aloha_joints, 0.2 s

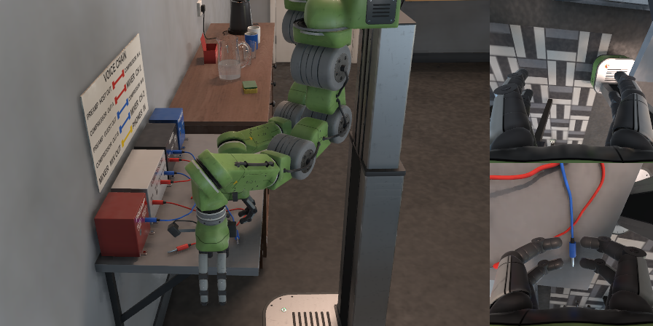R joints -52 -20 53 66 135 125 0, 309 70 43, 0 0 -100, -99 -14 0, 24, tips 18 -20 130, 18 20 130, -18 20 131, -18 -20 131. L joints 54 -15 82 46 118 151 154, 331 503 210, 0 0 -100, 0 -100 0, 126, tips 18 74 147, 18 -74 147, -18 -74 147, -18 74 147. Torso joints 747. Base. Camera 237 1368 962, 2 -87 -48, -100 -1 -3
[0.934, -0.257, 1.429, 0.797, 2.063, 2.639, 2.689, 1.00, 0.018, 0.074, 0.147, 0.018, -0.074, 0.147, -0.018, -0.074, 0.147, -0.018, 0.074, 0.147, -0.915, -0.342, 0.923, 1.156, 2.359, 2.183, 0.005, 0.19, 0.018, -0.020, 0.130, 0.018, 0.020, 0.130, -0.018, 0.020, 0.131, -0.018, -0.020, 0.131, 0.747, 0.000, 0.000, 0.000]

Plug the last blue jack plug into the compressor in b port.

[0.934, -0.257, 1.430, 0.797, 2.063, 2.640, 2.689, 1.00, 0.018, 0.074, 0.147, 0.018, -0.074, 0.147, -0.018, -0.074, 0.147, -0.018, 0.074, 0.147, -0.922, -0.347, 0.909, 1.163, 2.370, 2.166, 0.020, 0.19, 0.019, -0.020, 0.130, 0.018, 0.020, 0.131, -0.018, 0.020, 0.131, -0.018, -0.020, 0.131, 0.747, 0.000, 0.000, 0.000]
